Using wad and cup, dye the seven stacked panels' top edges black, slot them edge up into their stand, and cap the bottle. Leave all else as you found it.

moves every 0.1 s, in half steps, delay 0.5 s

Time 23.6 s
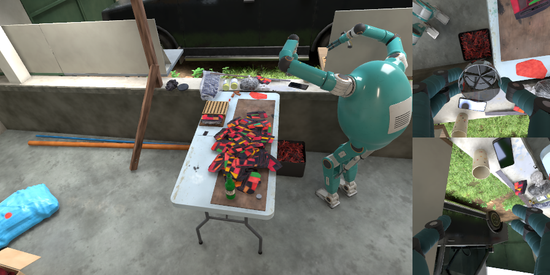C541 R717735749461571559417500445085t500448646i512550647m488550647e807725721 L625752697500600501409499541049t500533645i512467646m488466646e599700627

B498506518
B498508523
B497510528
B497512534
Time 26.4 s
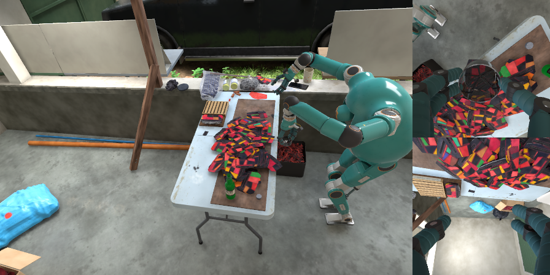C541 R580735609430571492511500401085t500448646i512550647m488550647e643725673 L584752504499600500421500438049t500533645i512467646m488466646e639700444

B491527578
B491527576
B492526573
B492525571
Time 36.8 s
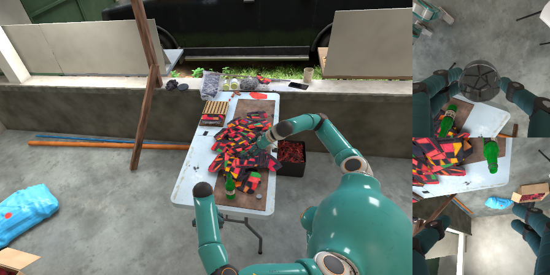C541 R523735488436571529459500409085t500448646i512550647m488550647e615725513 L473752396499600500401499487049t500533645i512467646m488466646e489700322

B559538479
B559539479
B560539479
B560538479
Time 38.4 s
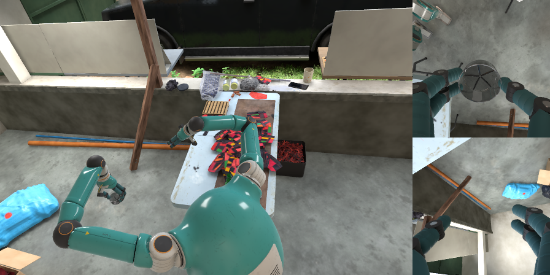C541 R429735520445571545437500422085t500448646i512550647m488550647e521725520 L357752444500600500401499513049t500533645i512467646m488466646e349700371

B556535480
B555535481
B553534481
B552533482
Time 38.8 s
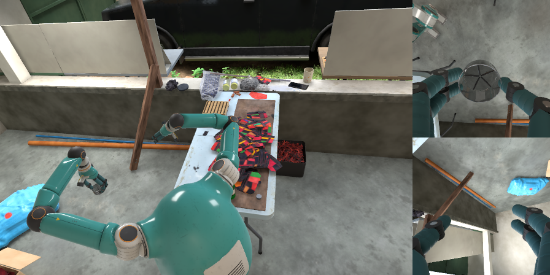C541 R408735532448571548432500427085t500448646i512550647m488550647e500725526 L331752460500600500402500520049t500533645i512467646m488466646e318700388

B550532482
B548531483
B547530484
B545529484
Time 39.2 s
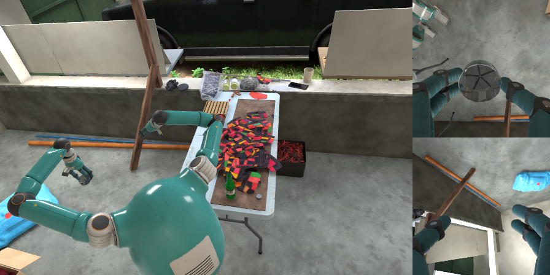C541 R389735544451571551428500431085t500448646i512550647m488550647e480725532 L307752477500600500403500525049t500533645i512467646m488466646e291700405

B543528484
B540527485
B538525487
B536523488
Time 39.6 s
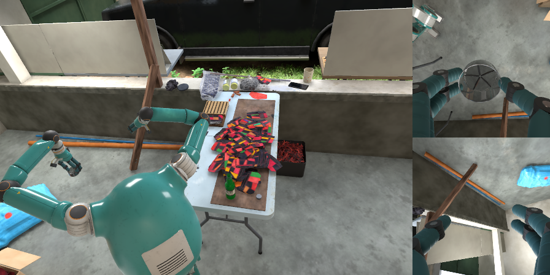C541 R372735555454571554424500435085t500448646i512550647m488550647e463725539 L287752493500600500405500531049t500533645i512467646m488466646e267700422

B535522488
B532521488
B529519489
B527518491
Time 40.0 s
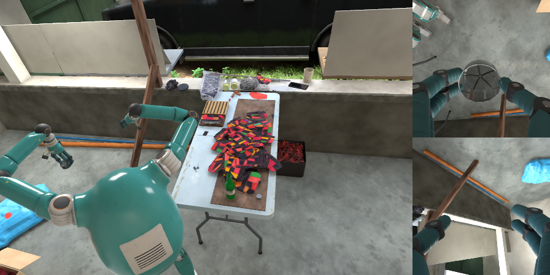C541 R360735565457571556421500438085t500448646i512550647m488550647e452725544 L273752506500600500406500535049t500533645i512467646m488466646e252700434

B524516492
B522514492
B519512493
B516511494
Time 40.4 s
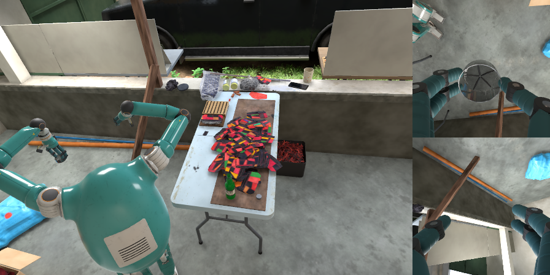C541 R349735574459571557419500441085t500448646i512550647m488550647e441725549 L260752519500600500408500538049t500533645i512467646m488466646e236700447

B514509495
B511508496
B508506497
B506504498
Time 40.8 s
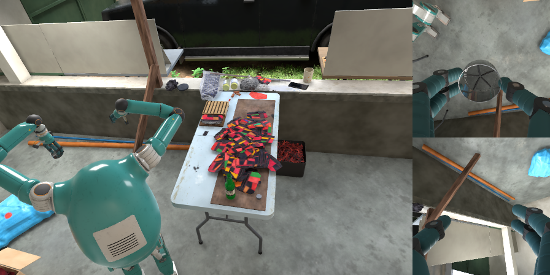C541 R341735582460571558417500444085t500448646i512550647m488550647e431725555 L250752529500600500409500541049t500533645i512467646m488466646e223700459

hold
hold
hold
hold
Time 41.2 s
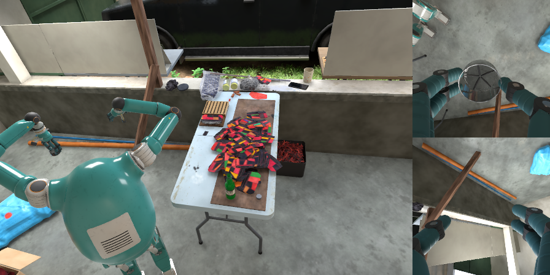C541 R337735585461571559417500445085t500448646i512550647m488550647e427725557 L245752534500600500409500542049t500533645i512467646m488466646e218700464

hold
hold
B500500499
B502502495
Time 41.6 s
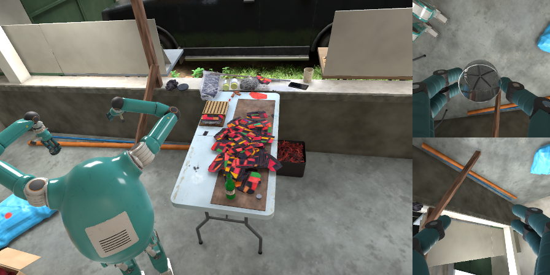C541 R336735586461571559416500445085t500448646i512550647m488550647e426725557 L244752535500600500409500542049t500533645i512467646m488466646e218700464

B504504490
B506506485
B507508480
B509510475
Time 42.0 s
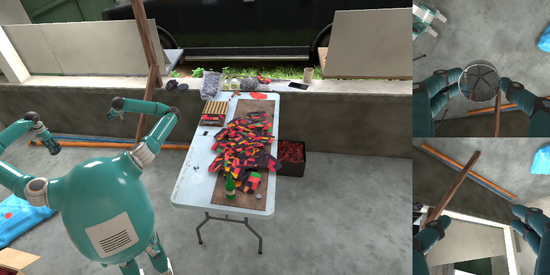C541 R336735586461571559416500445085t500448646i512550647m488550647e426725557 L244752535500600500409500542049t500533645i512467646m488466646e218700464

B511511470
B513513465
B515515461
B517516457
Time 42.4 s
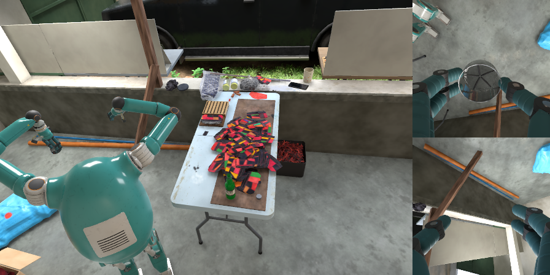C541 R338735587463571560415500447085t500448646i512550647m488550647e428725555 L245752538500600500411500545049t500533645i512467646m488466646e216700469

B519518452
B520520448
B521521444
B523522440
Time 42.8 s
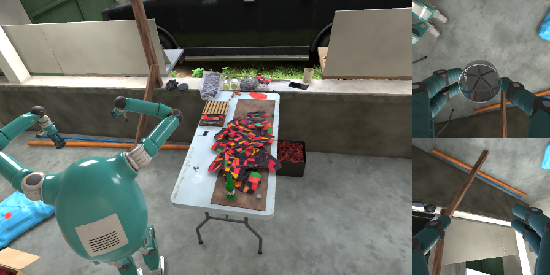C541 R346735589469571564410500457085t500448646i512550647m488550647e432725548 L248752551500600500416500554049t500533645i512467646m488466646e212700487

B524523437
B526524434
B527525431
B528526428
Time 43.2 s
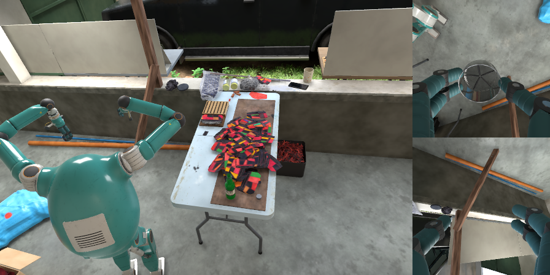C541 R357735593479571568404500471085t500448646i512550647m488550647e436725538 L254752569500600500425500566049t500533645i512467646m488466646e209700513

B529527425
B530528423
B531529421
B532529419
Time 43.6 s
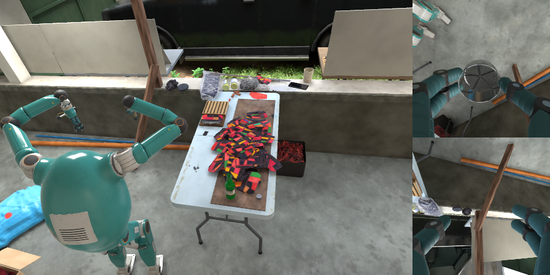C541 R372735594493571570400500490085t500448646i512550647m488550647e439725525 L267752591500600500439500580049t500533645i512467646m488466646e212700546

B532530418
B533530416
B533530416
B533531415
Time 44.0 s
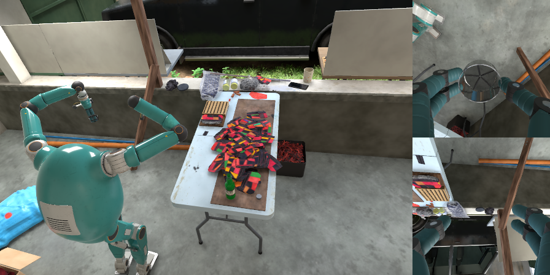C541 R390735591510571570401500513085t500448646i512550647m488550647e439725508 L287752613500600500459500591049t500533645i512467646m488466646e223700582

B534531415
B534531415
B533530415
B533530415
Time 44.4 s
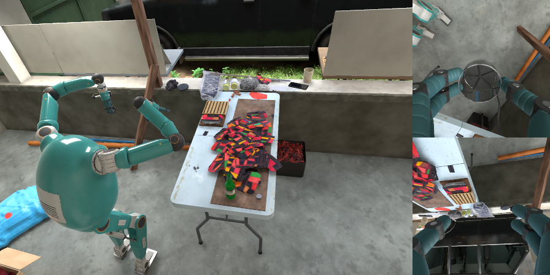C541 R406735585525571566406500535085t500448646i512550647m488550647e436725495 L310752629500600500481500598049t500533645i512467646m488466646e238700609

B533530417
B532530417
B532530418
B531529421
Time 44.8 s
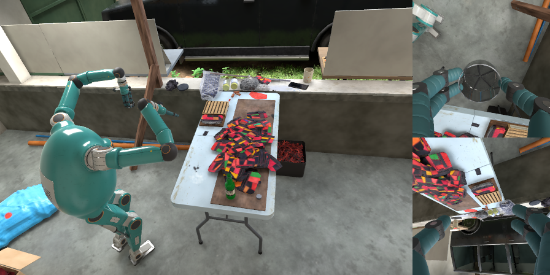C541 R424735572543571556421500561085t500448646i512550647m488550647e426725475 L346752642500600500510500599049t500533645i512467646m488466646e275700647

B530528423
B529527425
B528526427
B527525431
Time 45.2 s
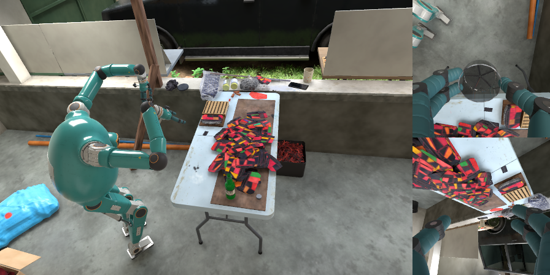C541 R435735559555571545436500577085t500448646i512550647m488550647e417725466 L375752644500600500532500595049t500533645i512467646m488466646e302700663

B526525434
B525524437
B523522440
B521521443
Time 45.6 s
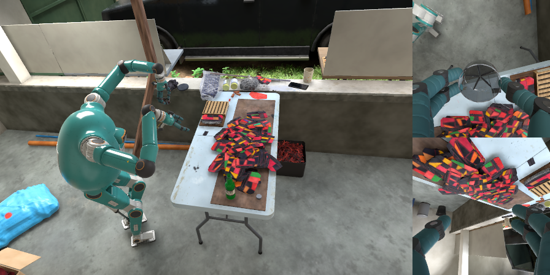C541 R444735540564571529459500591085t500448646i512550647m488550647e400725454 L408752639500600500556500583049t500533645i512467646m488466646e348700677

B520519448
B518518452
B516516457
B515515461
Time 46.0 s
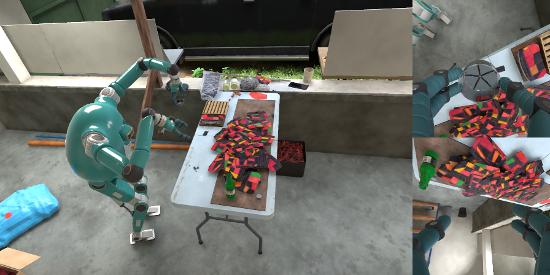C541 R447735525569571515478500598085t500448646i512550647m488550647e387725450 L432752629500600500572500570049t500533645i512467646m488466646e379700678

B513513465
B511511469
B510510474
B508508480
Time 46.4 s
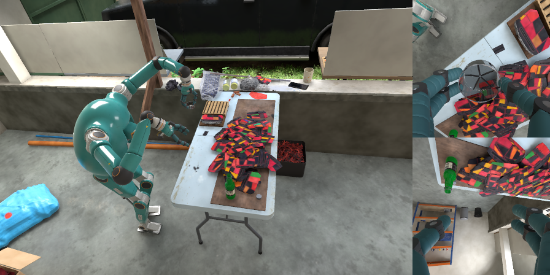C541 R448735513570571504494500600085t500448646i512550647m488550647e377725448 L449752618500600500582500558049t500533645i512467646m488466646e403700675

B506506485
B504504490
B502502494
hold
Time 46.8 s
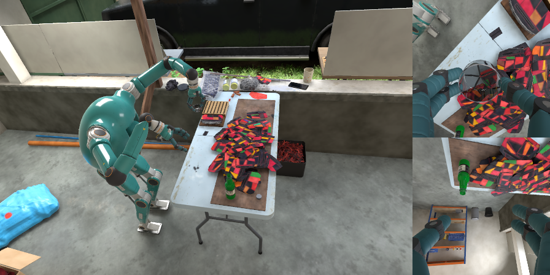C541 R447735505571571497504500600085t500448646i512550647m488550647e370725448 L459752609500600500587500549049t500533645i512467646m488466646e419700671

hold
hold
hold
R500502500 L500502500
